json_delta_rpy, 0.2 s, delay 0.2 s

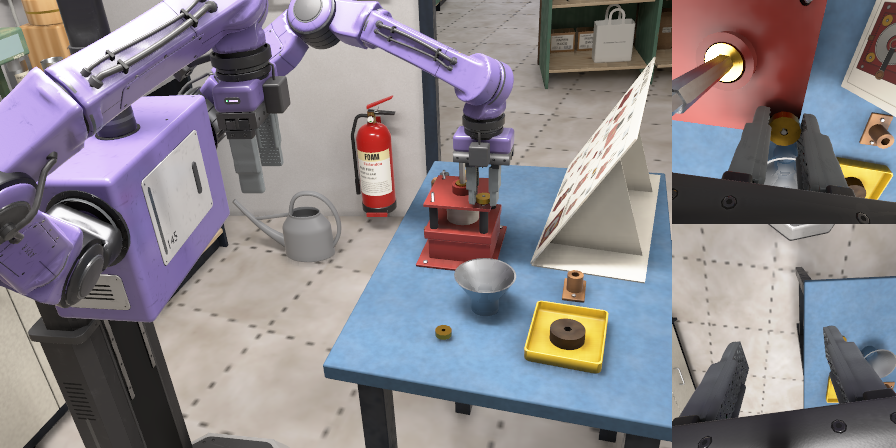R 340 -151 368, 0 0 -100, 0 100 0, 66. L 600 202 142, 0 0 -100, 99 -16 0, 26. Base. Camera 634 -855 710, -24 83 -50, 97 22 -11

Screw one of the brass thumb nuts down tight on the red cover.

{"left": {"position": {"x": -0.1, "y": -0.1, "z": 0.0}, "rotation": {"roll": 0.3, "pitch": -0.3, "yaw": -23.6}, "grip": 0.00}}
